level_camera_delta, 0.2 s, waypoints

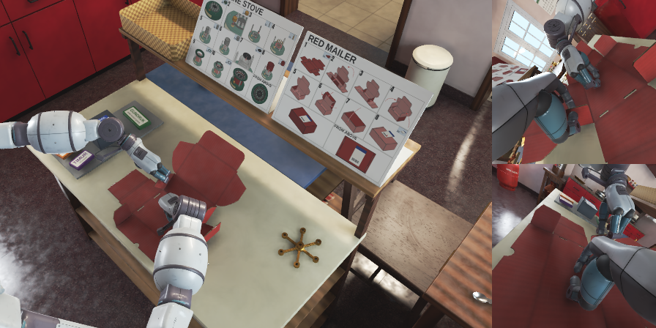R -258 1303 851, -4 100 8, -52 -9 85, 3, tips 26 42 130, 27 76 133, 9 54 91. L -296 1237 988, 40 91 10, -72 25 64, 0, tips 25 -46 134, 29 -66 136, 9 -56 79. Base. Camera 1302, 0 76 65, 100 0 0

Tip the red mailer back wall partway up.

R500508499500499500505t498496503i499502502m500500500 L501497501499500500500t498500499i499499500m500500500 B500500500
